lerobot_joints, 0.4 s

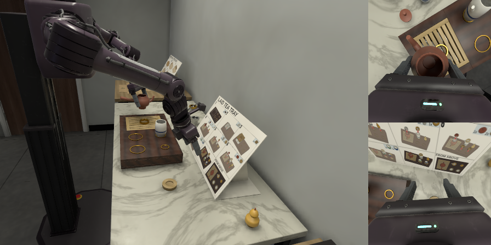R joints 88 79 -113 108 -41 -12 -81, 493 -359 153, 41 10 -91, 24 -97 0, 71. L joints 57 65 -84 134 -58 -37 -71, 353 142 156, 31 -22 -93, -58 -82 0, 87. Torso joints 816. Base. Camera 238 -1038 596, 27 86 -43, 96 -27 7
{"right_j1.pos": 88.2, "right_j2.pos": 79.0, "right_j3.pos": -112.9, "right_j4.pos": 107.5, "right_j5.pos": -41.3, "right_j6.pos": -12.4, "right_j7.pos": -81.1, "right_grip.pos": 65, "left_j1.pos": 56.7, "left_j2.pos": 64.8, "left_j3.pos": -84.4, "left_j4.pos": 134.2, "left_j5.pos": -57.6, "left_j6.pos": -36.6, "left_j7.pos": -71.4, "left_grip.pos": 79, "t1.pos": 816.2, "forward.pos": 0.0, "left.pos": 0.0, "turn_left.pos": 0.0}

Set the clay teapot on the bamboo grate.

{"right_j1.pos": 88.2, "right_j2.pos": 79.0, "right_j3.pos": -112.9, "right_j4.pos": 107.6, "right_j5.pos": -41.3, "right_j6.pos": -12.5, "right_j7.pos": -81.0, "right_grip.pos": 65, "left_j1.pos": 55.2, "left_j2.pos": 62.4, "left_j3.pos": -85.9, "left_j4.pos": 135.1, "left_j5.pos": -56.7, "left_j6.pos": -38.8, "left_j7.pos": -74.7, "left_grip.pos": 70, "t1.pos": 816.3, "forward.pos": 0.1, "left.pos": 0.1, "turn_left.pos": 0.0}
